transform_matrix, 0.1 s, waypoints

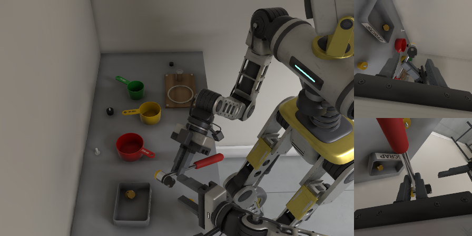R 467 -29 147, 67 38 -64, -28 92 26, 11. L 497 52 189, 29 -92 -26, -11 -30 95, 58. Base. Camera 749 478 991, -33 -59 -73, -88 48 0
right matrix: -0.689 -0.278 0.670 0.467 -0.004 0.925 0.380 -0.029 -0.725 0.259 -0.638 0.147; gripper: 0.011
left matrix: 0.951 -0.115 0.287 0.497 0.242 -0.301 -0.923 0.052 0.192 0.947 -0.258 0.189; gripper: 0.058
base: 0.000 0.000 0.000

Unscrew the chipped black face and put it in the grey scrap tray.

right matrix: -0.688 -0.281 0.669 0.468 -0.010 0.925 0.379 -0.030 -0.725 0.254 -0.640 0.149; gripper: 0.000
left matrix: 0.953 -0.104 0.286 0.498 0.243 -0.303 -0.921 0.052 0.183 0.947 -0.263 0.189; gripper: 0.061
